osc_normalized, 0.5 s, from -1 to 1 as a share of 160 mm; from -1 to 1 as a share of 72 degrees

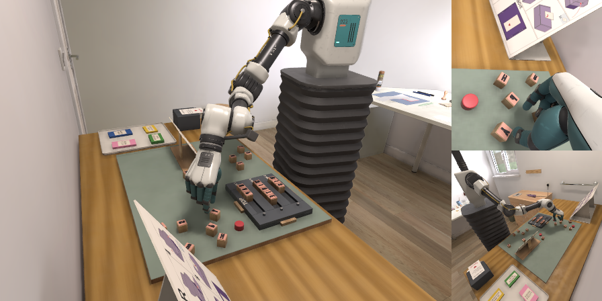R 501 -578 76, 0 0 -100, 89 -45 0, 16, tips 15 25 124, 15 68 125, 7 43 74, -10 40 66, -21 39 60. Base. Camera 1118 -663 534, -88 18 -44, 19 98 2

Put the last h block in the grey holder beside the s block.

[0.013, 0.010, 0.004, 0.003, 0.005, 0.000, 0.66, 0.000, 0.000, 0.000, 0.000, 0.000, 0.000, 0.000, 0.000, 0.000, 0.000, 0.000, 0.000, 0.000, 0.000, 0.000, 0.292, -0.150, 0.061]
